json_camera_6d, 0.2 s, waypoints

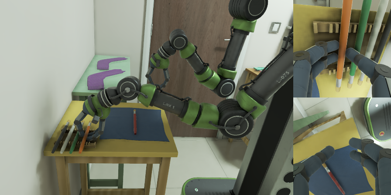R 50 -60 1009, -8 91 41, 97 17 -19, 23, tips 0 -21 145, 12 19 146, -12 19 146. L -213 130 742, -42 84 36, -91 -36 -23, 10, tips 0 14 146, 12 -13 147, -12 -13 147. Base. Camera 465, 8 -91 -41
{"right": {"position": [0.050, -0.060, 1.009], "rotation": [0.239, -0.378, 0.894, 0.968, 0.171, -0.186], "gripper": 0.023, "thumb": [0.000, -0.021, 0.145], "index": [0.012, 0.019, 0.146], "middle": [-0.012, 0.019, 0.146]}, "left": {"position": [-0.213, 0.130, 0.742], "rotation": [0.063, 0.419, -0.906, -0.906, -0.356, -0.228], "gripper": 0.010, "thumb": [0.000, 0.014, 0.146], "index": [0.012, -0.013, 0.147], "middle": [-0.012, -0.013, 0.147]}, "base": [0.000, 0.000, 0.000]}

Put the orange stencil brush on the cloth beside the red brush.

{"right": {"position": [0.050, -0.060, 1.009], "rotation": [0.239, -0.378, 0.894, 0.968, 0.171, -0.186], "gripper": 0.024, "thumb": [0.000, -0.021, 0.146], "index": [0.012, 0.020, 0.146], "middle": [-0.012, 0.020, 0.146]}, "left": {"position": [-0.201, 0.112, 0.741], "rotation": [0.063, 0.419, -0.906, -0.906, -0.357, -0.229], "gripper": 0.000, "thumb": [0.000, 0.010, 0.146], "index": [0.012, -0.009, 0.147], "middle": [-0.012, -0.009, 0.147]}, "base": [0.000, 0.000, 0.000]}
